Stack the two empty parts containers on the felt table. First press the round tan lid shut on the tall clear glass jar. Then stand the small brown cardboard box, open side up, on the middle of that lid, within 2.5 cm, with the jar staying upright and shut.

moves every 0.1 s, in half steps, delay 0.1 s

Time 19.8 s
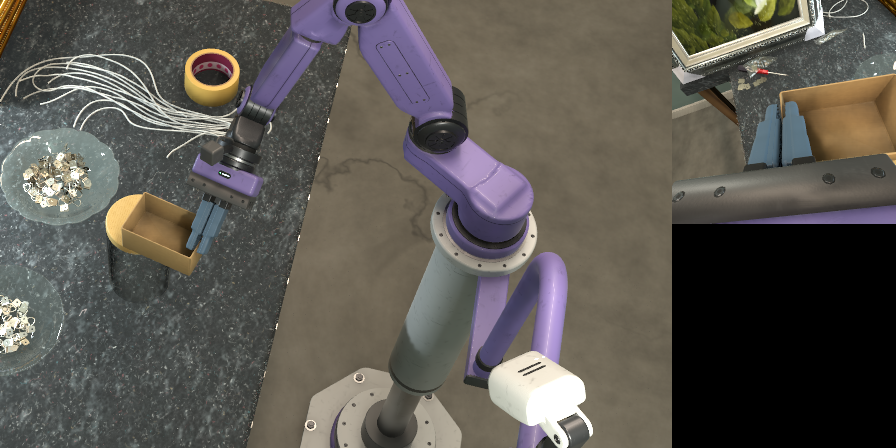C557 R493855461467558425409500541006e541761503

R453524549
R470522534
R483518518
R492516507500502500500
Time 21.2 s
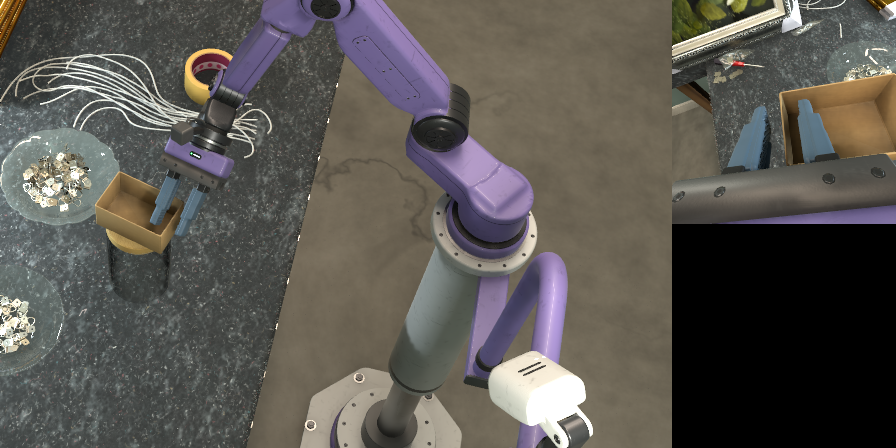C557 R485861470466557426409500542032e533767509

hold
R500490500
R501470503
R504450509
R508434518
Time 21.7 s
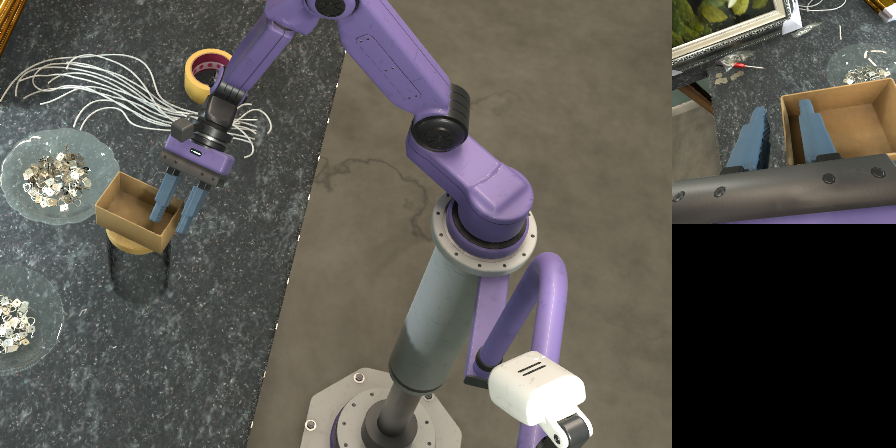C557 R485857470466558426409500542032e538763508

R514430533500500500540
R520438547500500500540
R523452551500500500540
R518466542500500500540
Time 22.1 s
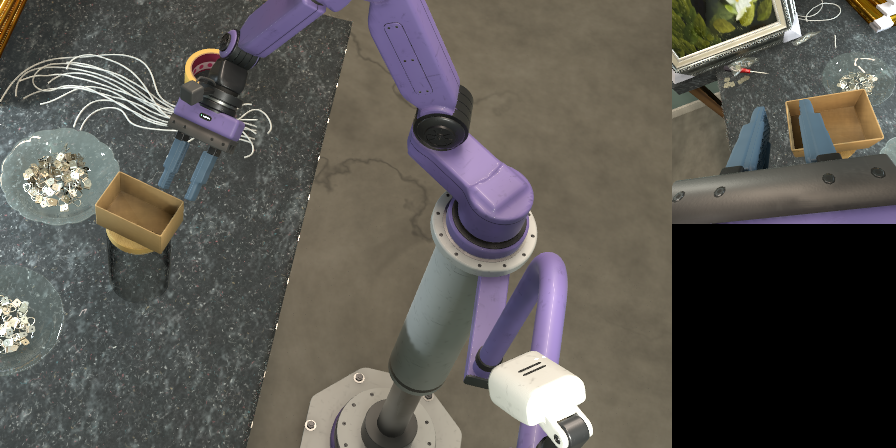C557 R489842479466558426409500542032e551756512

R513480527500498500540
R505492512500498500532
hold
hold
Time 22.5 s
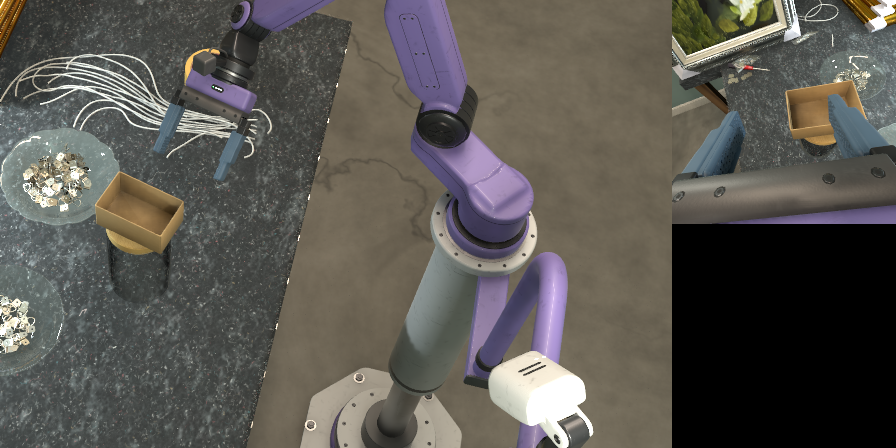C557 R491838484466558426409500541093e554755513

hold
hold
hold
hold
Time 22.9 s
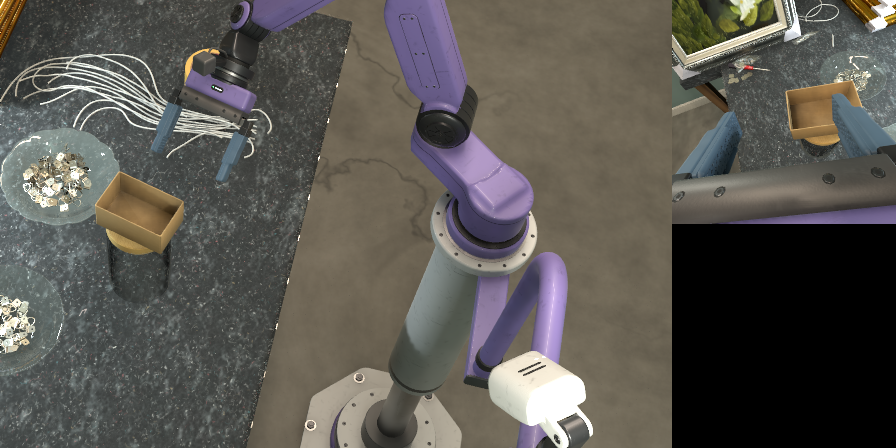C557 R491839483466558426409500541093e554755513

hold
hold
hold
hold
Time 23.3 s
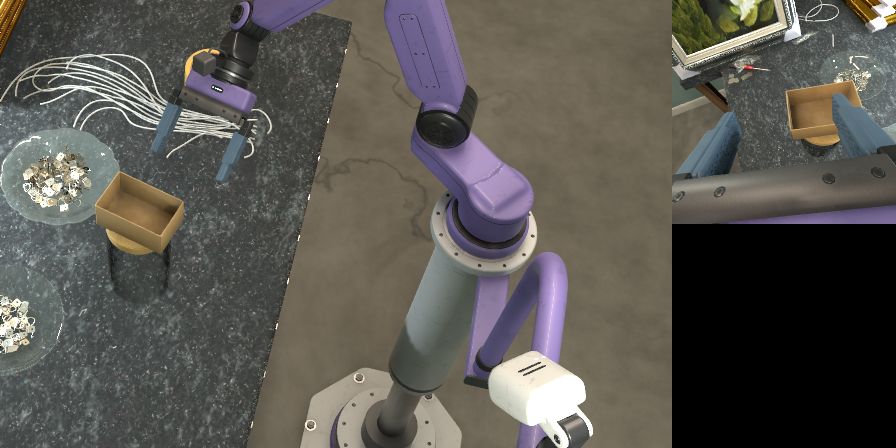C557 R491839483466558426409500541093e554755513

done
